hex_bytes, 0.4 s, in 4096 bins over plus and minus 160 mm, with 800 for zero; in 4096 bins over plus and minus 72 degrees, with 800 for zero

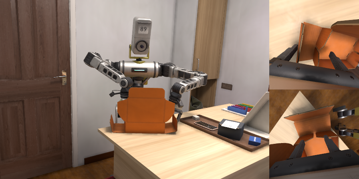R -40 433 1275, 1 100 1, -4 -1 100, 66. L 213 453 1289, -26 97 -1, -96 -26 -5, 108. Base. Camera 507, 1 20 98, 100 -4 0

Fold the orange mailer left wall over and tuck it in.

8008008008008008006397FB79790380080080003B800800800
